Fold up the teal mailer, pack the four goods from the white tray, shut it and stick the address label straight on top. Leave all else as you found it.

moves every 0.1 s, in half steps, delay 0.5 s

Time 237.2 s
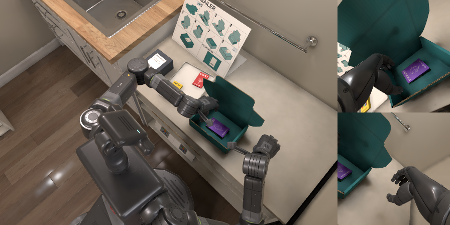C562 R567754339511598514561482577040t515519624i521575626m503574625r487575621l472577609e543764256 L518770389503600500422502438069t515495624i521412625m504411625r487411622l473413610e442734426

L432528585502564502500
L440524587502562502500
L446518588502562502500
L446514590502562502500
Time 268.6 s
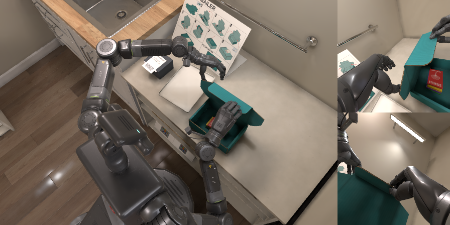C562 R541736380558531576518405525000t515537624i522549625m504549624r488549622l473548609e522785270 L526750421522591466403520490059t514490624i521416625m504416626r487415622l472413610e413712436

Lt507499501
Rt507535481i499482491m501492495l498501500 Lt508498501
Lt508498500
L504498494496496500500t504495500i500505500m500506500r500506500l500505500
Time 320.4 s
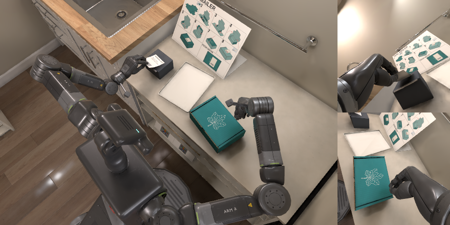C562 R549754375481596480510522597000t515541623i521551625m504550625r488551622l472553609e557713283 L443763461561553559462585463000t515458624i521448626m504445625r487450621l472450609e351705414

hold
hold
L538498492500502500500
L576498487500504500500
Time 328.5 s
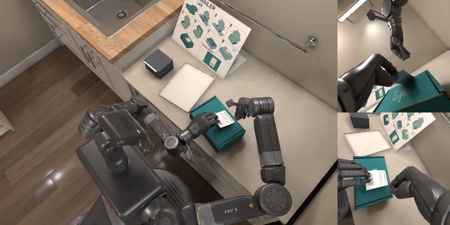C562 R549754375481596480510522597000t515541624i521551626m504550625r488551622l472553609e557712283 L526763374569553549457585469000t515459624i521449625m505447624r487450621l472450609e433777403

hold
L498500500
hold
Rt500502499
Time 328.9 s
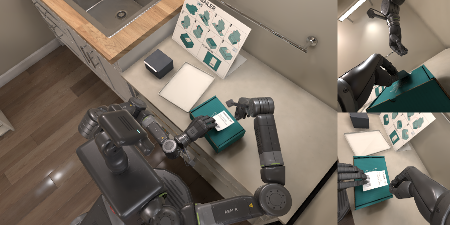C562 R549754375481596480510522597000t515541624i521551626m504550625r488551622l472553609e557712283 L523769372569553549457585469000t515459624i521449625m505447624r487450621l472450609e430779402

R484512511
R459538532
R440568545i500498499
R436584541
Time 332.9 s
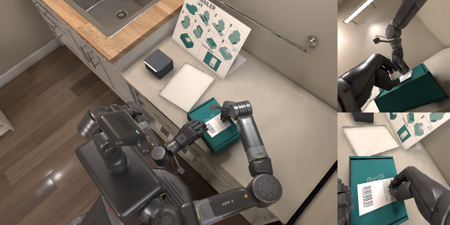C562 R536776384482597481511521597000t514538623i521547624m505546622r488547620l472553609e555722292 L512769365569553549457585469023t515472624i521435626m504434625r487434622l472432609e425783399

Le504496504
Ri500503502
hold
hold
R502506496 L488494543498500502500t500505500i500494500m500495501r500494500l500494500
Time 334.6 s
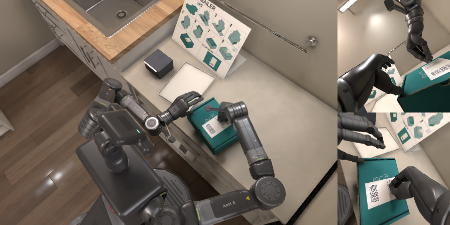C562 R531772380484597483513519597000t513544622i521550625m504549625r488550622l472553609e556719288 L504766400568557546452582468087t517503625i521401626m504401626r487401622l473403606e400761423

R498512496 Lt497498500
R500496494 L502498502t501496502
R498480492m500503502 Lt502496502
R483476485
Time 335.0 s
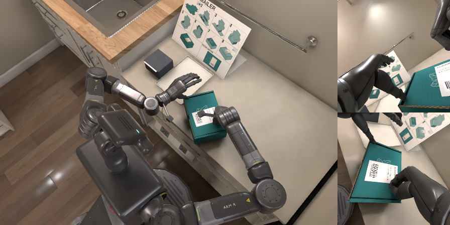C562 R527775377487598484514518597000t513545621i523550625m504550625r488550622l472553609e556720286 L503764422567561543450580466096t518516622i521394624m504394625r487393621l472398604e387746428

R465478477t500505498i500496498m500499499
R455492470t503520492i499488495m501494497e502488492
R457500472t500494502i500502501m500501500
R473512481t500492503m500501501
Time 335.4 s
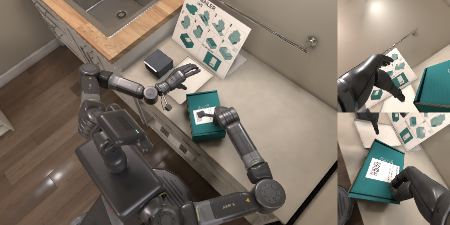C562 R527775377487598484514518597000t513541621i522551625m503549625r488550622l472553609e556720286 L502763432566562542448579466096t514514622i521394624m504394625r487393621l472398604e383742429

R488520491t500493502
R498524496t500498501i499501500
R498520498i499499500
R500516496t501500501
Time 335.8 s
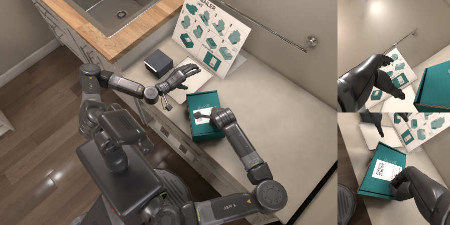C562 R522773374487598484514518597000t513544620i523549624m504550625r488550622l472553609e557718285 L502763432566561543449579466096t515512623i521394624m504394625r487393621l472398604e383742429

R500510494t501501501m500502501
R500490492t501502501i500501500
R500470492t501503500
R500466496t501504500
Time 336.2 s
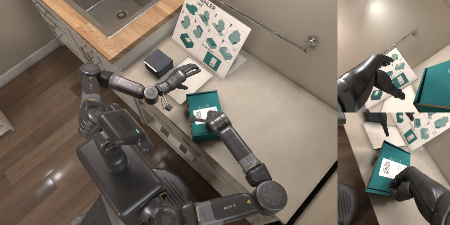C562 R518776372487598484514517598000t513537623i522552626m504550625r488550622l472553609e557719285 L502763432566562543448579466096t515512623i521394624m504394625r487393621l472398604e383742429

Rt502509497i499495498m500498499
Rt503523490i498486494m501493497
Rt504527487i498484493m501492496
Rt503516493i500489496m500496498
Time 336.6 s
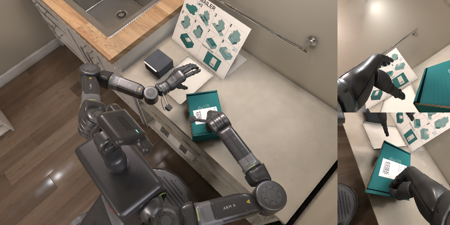C562 R518776372487598484514517598000t514538624i521550626m504549625r488550622l472553609e557719285 L502763432566561543449579466096t515512623i521394624m504394625r487393621l472398604e383742429

Rt502506497i500494498m500498499
Rt500497500i498500500m500501500
R500496496 L498498494
hold
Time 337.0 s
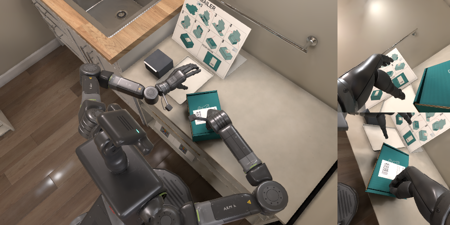C562 R518772372487598484514518597000t514543623i520551625m504549625r488550622l472553609e557717285 L502763432566561543449579466096t515512623i521394624m504394625r487393621l472398604e383742429

Rm500499500
L500496498
hold
hold
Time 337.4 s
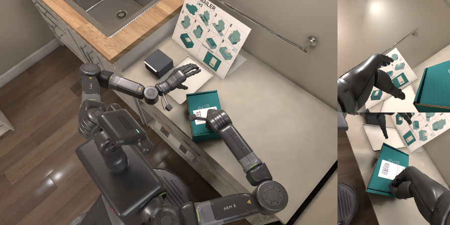C562 R518772372487598484514518597000t514542623i522551626m504549625r488550622l472553609e557717285 L502763432566561543449579466096t515512623i521394624m504394625r487393621l472398604e383742429

Ri499498499
hold
R500498498
Rt501502500
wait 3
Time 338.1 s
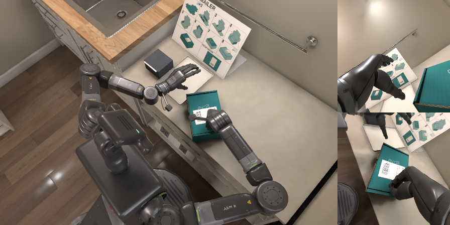C562 R518771372487598484514518597000t514541623i521550625m504549625r488550622l472553609e557717285 L502763432566561543449579466096t515512623i521394624m504394625r487393621l472398604e383742429

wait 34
R489492522
R478488547
R465490562e479492571
R456498560e477494569
R450506552e473498569
R450510546
R465518527
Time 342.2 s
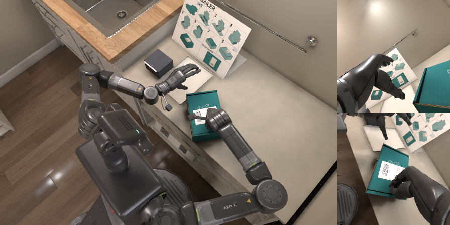C562 R517771375487598484514518597000t514541623i521551625m504549625r488550622l472553609e556717286 L502763431566561543449579466096t515512623i521394624m504394625r487393621l472398604e383742429

R484524511 L500500500500500504500
R498528498 L497508512491500514500
R502526496 L491516526481498529500
R500516496 L486520537475498535500
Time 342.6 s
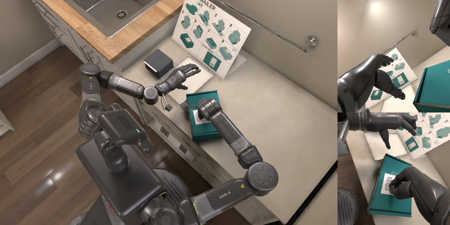C562 R509771386487598484514518597000t514541623i521551625m504549625r488551622l472553609e552716299 L502763432566562543449579466096t515512623i521394624m504394625r487393621l472398604e383742429

R500506496 L484520539476500537500
R500492496 L484522541474500539500
R502476496 L486522541474500539500
R518470497 L488522541474498539500
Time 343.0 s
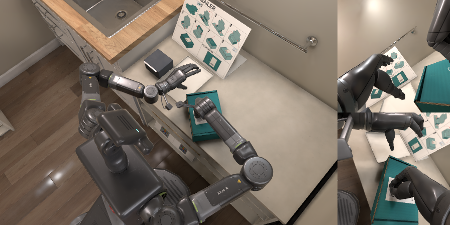C562 R506776389487598484514518597000t514541623i521551625m504549625r488551622l472553609e550719304 L502765433563567540444574464096t515512623i521394624m504394625r487393621l472398604e383741429

R534474501 L486522539474498537500
R546492502 L486522539474498539500e529472513
R544502502 L488526537476500537500
R530512501 L493534524479500531500
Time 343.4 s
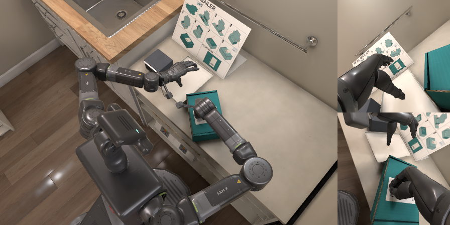C562 R506776389487598484514518597000t514541623i521550625m504549625r488550622l472553609e550720304 L498770441543586528428551453096t515512623i521394624m504394625r487393621l472398604e382734431

R512516499 L498548508483500523500
R500520498 L502554500487500519500
R498518496 L502552498491500516500
R498512496e500500500 L500534498494500510500
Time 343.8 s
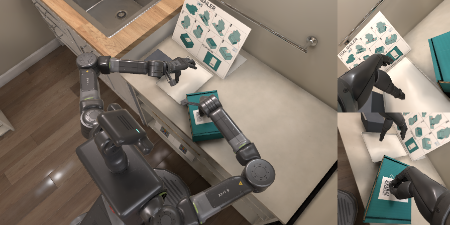C562 R512772390487598484514518597000t514541623i521550625m504549625r488550622l472553609e551718302 L495775449519597513419523446096t515512623i521394624m504394625r487393621l472398604e386729433

hold
hold
L500498498500500500500
hold
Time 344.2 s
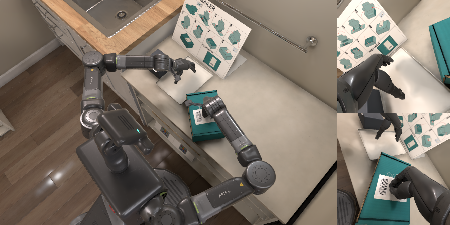C562 R515776390487598484514518597000t514541623i521550625m504549625r488550622l472553609e551720301 L494785451503600502417504444096t515512623i521394624m504394625r487393621l472398604e392729434

hold
hold
hold
hold
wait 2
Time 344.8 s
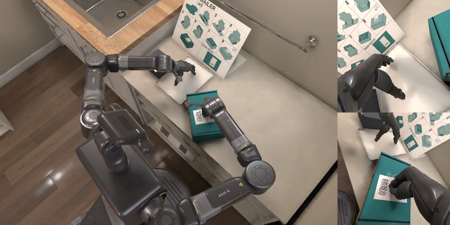C562 R515776390487598485514517598000t514541623i521550625m504548624r488550621l472553609e551719301 L494788451500600500417500444096t515512623i521394624m504394625r487393621l472398604e395730434

Ri500499500
hold
Rt501502499
hold
R508508492
R523508485500494500500
R541508478500490500500
R551508474498488500500 L502496498
R553508474498488500500 L502500498
R553508474498488500500 L502508498
R553508474498488500500 L500516498
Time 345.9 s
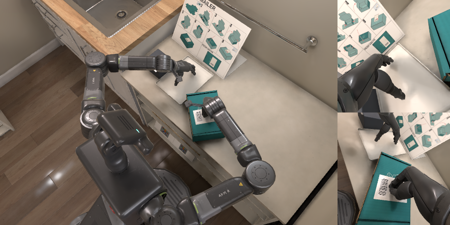C562 R516776390487598485513517598000t514540623i521549625m504548624r488550621l472553609e552720300 L493788451500600500417500444096t515512623i521394624m504394625r487393621l472398604e395730434

R553508472498488500500 L500518498
R555510472498486500500 L500518498
R555510472498486500500 L500518498
R545510476498490500500 L500514498
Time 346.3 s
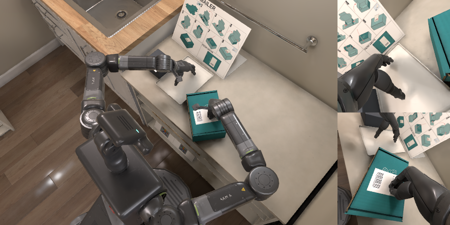C562 R523776387488598484507517598000t514540623i521549625m504548624r488550621l472553609e553720296 L494788451500600500417500444096t515512623i521394624m504394625r487393621l472398604e395730434

R527510485
Rt500502499
R506510492498500498500 Lm500499501
hold
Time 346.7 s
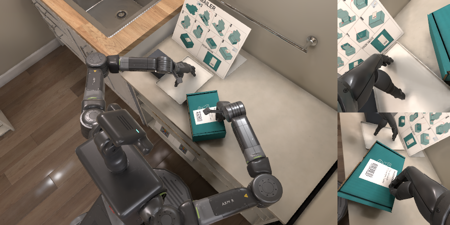C562 R532775383489598483498517599000t514540623i521549625m504548624r488550622l472553609e555722290 L494792451500600500417500444096t515512623i521394624m504394625r487393621l472398604e395731434

R504510492
Rt501502500
hold
Lm501498500
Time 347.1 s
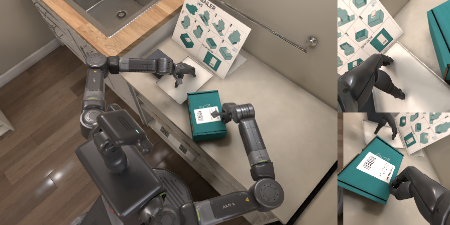C562 R537775381489598483494517598000t514540623i521549625m504549625r488550622l472553609e556722288 L494793451501600500417501444096t515512623i521394624m504394625r487393621l472398604e395732434

hold
hold
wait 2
Lm500499501
hold
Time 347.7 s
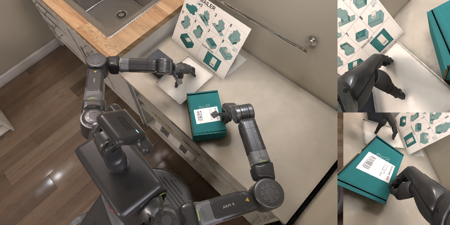C562 R537775381490598483494517598000t514540623i521549625m504549625r488551622l472553609e556722288 L494793451501600501417501444096t515512623i521394624m504394625r487393621l472398603e395732434

hold
hold
hold
hold
Lm499499500
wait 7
Rt501503500
Lm500500499
Rt501503499
L500504498
Lm500500501
hold
hold
Lm500500501
hold
hold
Rt501502499
hold
hold
hold
R518510491498502500500e502496494
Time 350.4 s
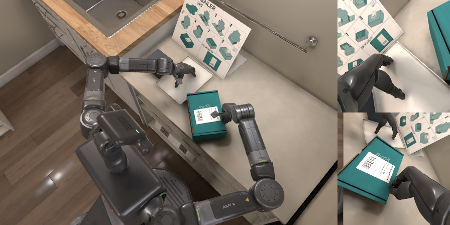C562 R537775381490598483494517598000t514540623i521549625m504549625r488551622l472553609e556722288 L494793451501600501417501444096t515512623i521394624m504394625r487393621l472398603e395732434

R531510487498504500500
R543510482498506500500
R543510482498506500500
R543508484498506500500
R539504486500506498500
R539496486500506498500
R537496486500506498500 Lm501499500
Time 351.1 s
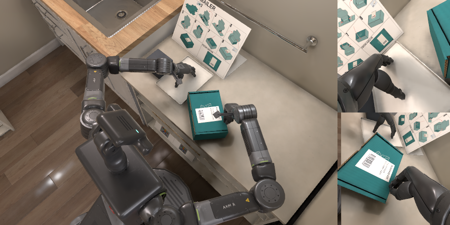C562 R541776380490598483495517598000t514540623i521549625m504549625r488551622l472553609e556722287 L494793451501600501417501444096t515512623i521394624m504394625r487393621l472398603e395732434

R538496488500506500500t501503500
R538498488500506500500 Ll500498499
R540498488500506500500
R537500486500506500500i500498499
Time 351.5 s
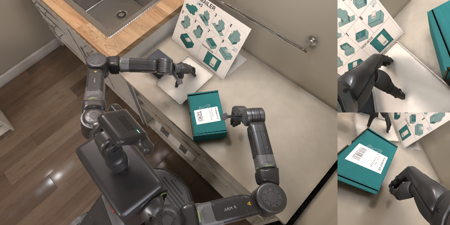C562 R548777377489598483499517598000t514540623i521550626m504549625r488551622l472553609e557722284 L494793451501600501417502444096t515512623i521394624m504394626r487393621l472398603e395732434

R537498486500506500500
R536498488500506500500
R524498493
R510500496 Lm500499500
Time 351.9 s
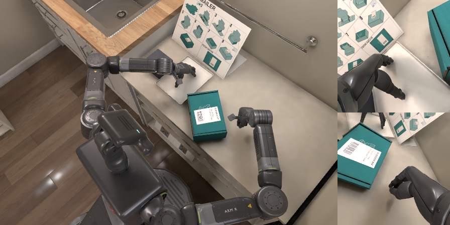C562 R557777375489598483503518598000t514541624i521550626m504549625r488551622l472553609e557723282 L494793451501600501417501444096t515512623i521394624m504394625r487393621l472396603e395732434

Rt501503499
R500498498
hold
Ri499497499
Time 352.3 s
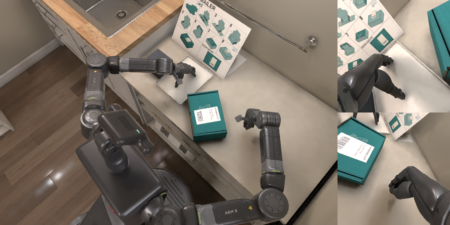C562 R563777373488598483507518598000t514541624i522551625m504549625r488551622l472553609e557723280 L494793451501600501417501444096t515512623i521394624m504394625r487393621l472396602e395732434

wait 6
Lm500499501
hold
R498498500t501502499i500498499
R475482519e497484518
R444462542498502500500e494472540 Lm501499500
R410452550502502496500e494466540
R390458539505504488500t501503500i499497499
R379466523515506479500
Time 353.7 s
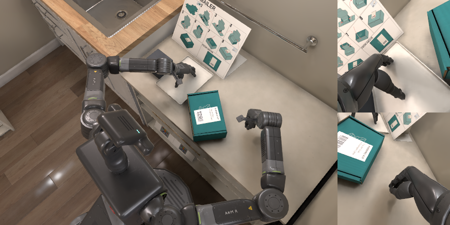C562 R563777373488598483507518598000t514541623i521551625m504550625r488551622l472553609e557723280 L494793451501600501417501444096t515512623i521394624m504394626r487393621l472396602e395732434

R374472513521506471500i500497499
R372482505525508469500i500497499
R370486503527508467500
R372492501527508467500
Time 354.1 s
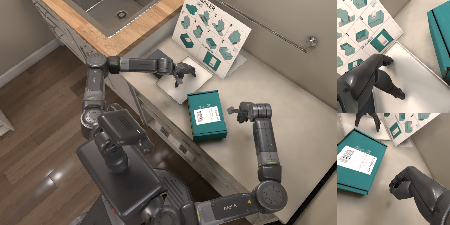C562 R549770381491598484509517598000t514541623i521551625m504550625r488551622l472553609e556718286 L494793451501600501417502444096t515512623i521394624m505393625r487393621l472396602e395732434

R370498499529508465500
R370508499529508465500t501502499
R370516501531508465500e433518625 Lm499500500
R376528507531508465500
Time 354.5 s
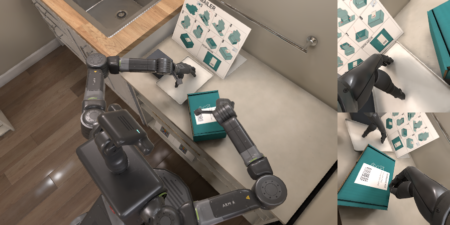C562 R529766383508600496515503599000t514541624i521551626m504550625r488551622l472553609e556714289 L494793451501600501417501444096t515512623i521394624m504393625r487393621l472396602e395732434

R384542513531508465500e399568624
R413568524531508465500e400614592 Lm500501501
R447588534531508465500e412638554
R481584527523506475500e445620514
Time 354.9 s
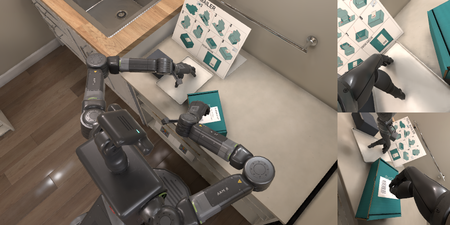C562 R505767385531594513518481597000t514541624i521551625m504550625r488551622l472553609e550714303 L494793451501600501417501444096t515512623i521394624m504393625r487393621l472396602e395732434

R499566512511502488500e476590489
R514544503e501564472
R526536501e512550463
R538522502e522538459 Lm499501500
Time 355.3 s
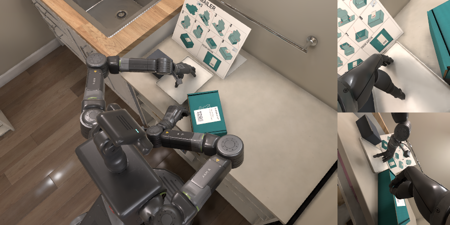C562 R486776389552580529515458589000t514541624i521551625m504550625r488551622l472553609e533726326 L494793451501600501417501444096t515512623i521394624m504393625r487393621l472396602e395732434

R546510504e528528457
R552500504e532512461
R554498504
R554498504 Lm500502501
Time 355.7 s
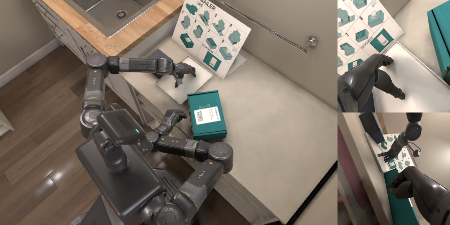C562 R487789393560573533513450586000t514541624i521551625m504550625r488551622l472553609e526748325 L494793451501600501417501444096t515512623i521394624m504393625r487393621l472396602e395732434

R554498504
R554498504
R554498504e529482477
R554498506e527480477
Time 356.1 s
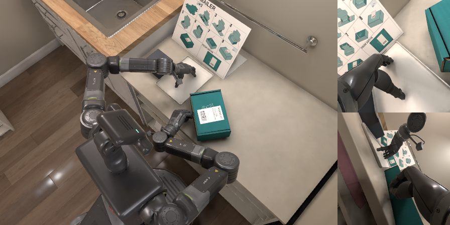C562 R496790393559573533513451586000t514541624i521551625m504550625r488551622l473552609e532751317 L494793451501600501417501444096t515512623i521394624m504393625r487393621l472396602e395732434

R554498506e525480477
R554498504e525482475
R554498504e523484477 Lm500502501
R552498504e521486477
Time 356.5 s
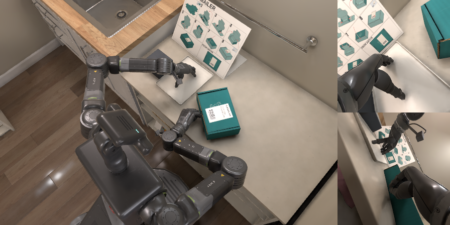C562 R505790394559573533513451586000t514541624i521551625m504550625r488551622l473552609e536749313 L494793451501600501417501444096t515512623i521394624m504393625r487393621l472396602e395732434

R552496504e519486477
R536498502e513490483
R518498499
hold
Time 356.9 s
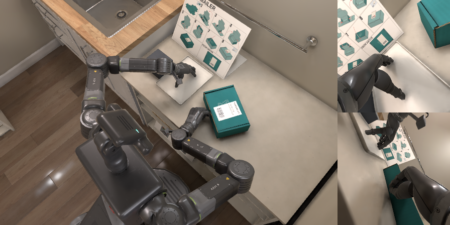C562 R515790395559573533513450586000t514541624i521551625m504550625r488551622l473552609e541745309 L494793451501600501417501444096t515512623i521394624m504393625r487393621l472396602e395732434

hold
R488492497i500498499 L498498496
R474486493t500493502i501507502m500509502r499510503l498507502 L498494494
R462482492t500470504i502531504m499532505r498533505l495529502 L501494476498494502500
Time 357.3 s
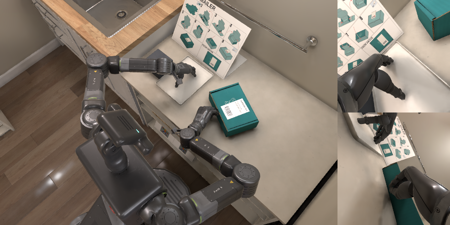C562 R524790396559573533513450586000t514541624i521551625m504550625r488551622l473552609e545743304 L494793451501600501417502444096t515512623i521394624m504394625r487393621l472396602e395732434

R464476490500502502500t501451500i500544501m500551500r499546501l498541497 L504494458500488502500m500502500
R477440487501510512500t501457497i499541497m500539499r501542496l501535493e500482510 L510496444500484502500
R499402480501520526500i498526495m501520497e512462501 L510498442500482500500m500499499
R519380469501526534500m500510497l502511495e523452487 L510498442500482500500
R532382457502528536500m500506498l501507496e529456473 L510500442500484500500
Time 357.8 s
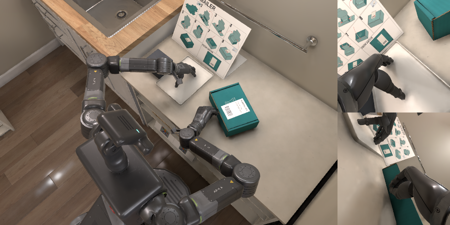C562 R521789396559573533513450586004t514537625i522556627m504555627r487557624l471558611e544743305 L494793450501600500417501444096t515512623i521394624m504394626r487393621l472396602e395732434

R544388444500528536500r500501500e532458461 L510498442500484502500m500499500e530508501
R551396436500528536500e532460449 L510500444500484500500e532508501
R559408429500528536500e533466439 L506498456
R565414423502528536500e531468431 L505500466500494500500
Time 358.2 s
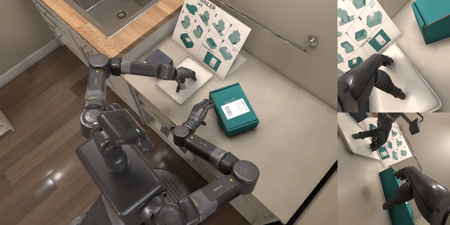C562 R517779394556577530522451585095t515491624i521602626m504600627r487604622l471597606e545740306 L495792442500600500423500437096t515512623i521394624m504395626r487393621l472396602e397733434

R569422419502528536500e529472423 L505500474500496502500
R567430423499526532500 L513498471500492502500
R546456446499518522500 L519498471500490500500
R521480475 L519498471500488500500m500501500
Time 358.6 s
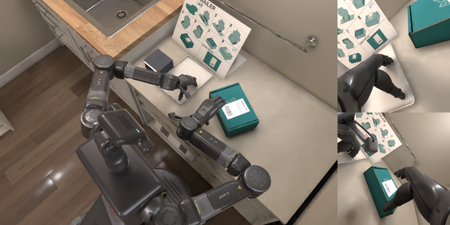C562 R524758384540589522548460578096t515488623i521605625m504606625r487607622l472601604e551732299 L497793431500600500430500429096t515512623i521394624m504394625r487393621l472396602e403735434

L519498473498488500500
L517498471498488500500
L519500471500488500500
L517500473500490500500
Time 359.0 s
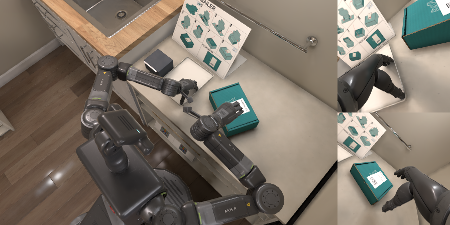C562 R536744369522596517569473567096t515488623i521605625m504606625r487607622l472601604e556726285 L498793426500600500433500425096t515512623i521394624m504393625r487393621l472396602e407737434

L511498482500494502500
L504498490
Lm501501501
Lt501501500
